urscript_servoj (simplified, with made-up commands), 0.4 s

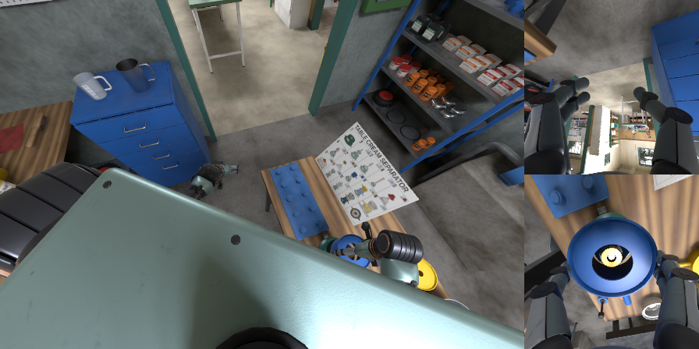R joints -27 14 126 12 -98 74, 269 -278 203, 0 -1 -100, 42 -91 1, 114, tips 0 -65 148, 12 66 148, -12 66 148. L joints -18 14 98 -1 -45 -66, 448 346 137, 58 15 -80, -26 97 0, 63, tips 0 41 146, 12 -39 147, -12 -39 147. Torso joints 922. Base. Camera 110 23 904, 42 17 -89, 37 -93 0
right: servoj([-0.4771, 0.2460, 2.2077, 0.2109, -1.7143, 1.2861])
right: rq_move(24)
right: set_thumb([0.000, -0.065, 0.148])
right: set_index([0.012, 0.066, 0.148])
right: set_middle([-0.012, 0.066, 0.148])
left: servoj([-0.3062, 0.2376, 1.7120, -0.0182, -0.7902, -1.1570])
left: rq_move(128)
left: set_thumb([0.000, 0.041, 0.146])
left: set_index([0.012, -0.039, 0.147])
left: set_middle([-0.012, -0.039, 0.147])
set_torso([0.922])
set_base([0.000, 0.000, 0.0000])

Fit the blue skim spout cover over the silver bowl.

right: servoj([-0.4703, 0.2238, 2.1254, 0.1970, -1.6546, 1.2573])
right: rq_move(54)
right: set_thumb([0.000, -0.039, 0.150])
right: set_index([0.012, 0.046, 0.152])
right: set_middle([-0.012, 0.047, 0.152])
left: rq_move(127)
left: set_index([0.012, -0.040, 0.147])
left: set_middle([-0.012, -0.040, 0.147])
set_base([0.000, 0.000, 0.0001])
